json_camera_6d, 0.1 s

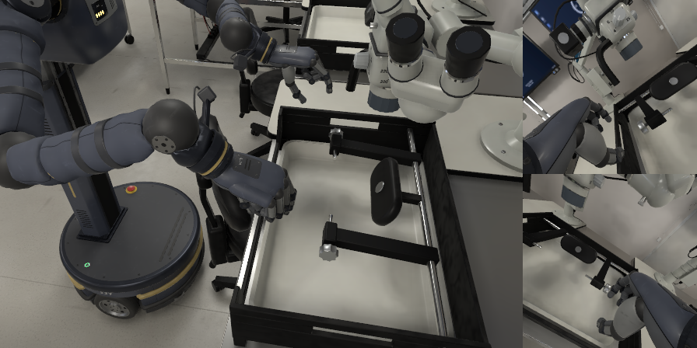R 12 57 670, 14 66 74, 98 2 -20, 25, tips 16 18 124, 16 73 125, 6 43 73, -10 40 65, -21 39 59. L 126 -188 944, 48 70 53, -86 26 44, 33, tips 15 -13 125, 16 -78 125, 6 -44 74, -10 -40 66, -21 -39 59. Camera 698, 0 -74 -67
{"right": {"position": [0.012, 0.057, 0.670], "rotation": [0.145, -0.751, 0.644, 0.980, 0.019, -0.199], "gripper": 0.025, "thumb": [0.016, 0.018, 0.124], "index": [0.016, 0.073, 0.125], "middle": [0.006, 0.043, 0.073], "ring": [-0.010, 0.040, 0.065], "little": [-0.021, 0.039, 0.059]}, "left": {"position": [0.126, -0.188, 0.944], "rotation": [-0.168, 0.667, -0.726, -0.861, 0.259, 0.437], "gripper": 0.033, "thumb": [0.015, -0.013, 0.125], "index": [0.016, -0.078, 0.125], "middle": [0.006, -0.044, 0.074], "ring": [-0.010, -0.040, 0.066], "little": [-0.021, -0.039, 0.059]}}

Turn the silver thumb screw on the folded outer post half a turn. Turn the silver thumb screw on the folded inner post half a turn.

{"right": {"position": [0.066, 0.085, 0.666], "rotation": [0.137, -0.779, 0.611, 0.971, -0.018, -0.239], "gripper": 0.031, "thumb": [0.015, 0.015, 0.124], "index": [0.015, 0.079, 0.125], "middle": [0.006, 0.043, 0.074], "ring": [-0.010, 0.040, 0.066], "little": [-0.021, 0.039, 0.059]}, "left": {"position": [0.132, -0.145, 0.941], "rotation": [-0.168, 0.663, -0.729, -0.763, 0.380, 0.522], "gripper": 0.013, "thumb": [0.016, -0.030, 0.123], "index": [0.017, -0.060, 0.122], "middle": [0.006, -0.044, 0.071], "ring": [-0.010, -0.040, 0.063], "little": [-0.021, -0.040, 0.057]}}
